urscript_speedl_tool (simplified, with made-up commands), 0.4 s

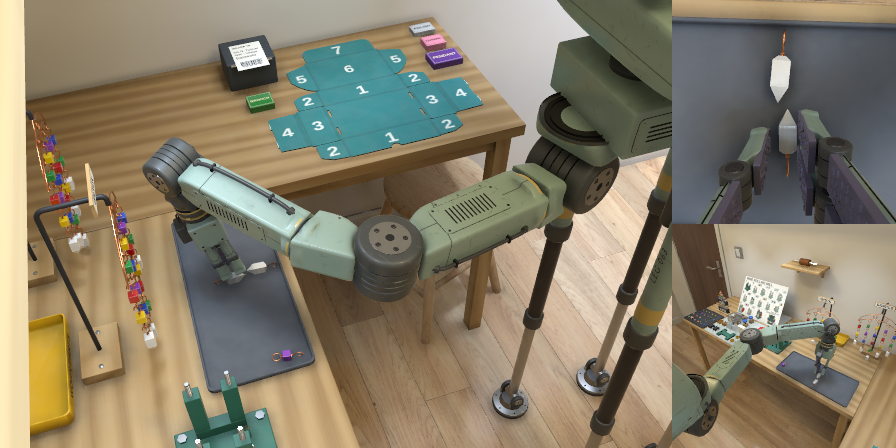R -232 934 845, 20 98 7, 33 0 -94, 19. Base. Camera 983, -3 71 71, 100 4 0

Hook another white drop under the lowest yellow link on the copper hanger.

speedl(in_tool([-0.008, 0.008, 0.026, 0.02, -0.01, -0.02]), a=5)
rq_move(215)
set_base([0.000, 0.000, 0.000])
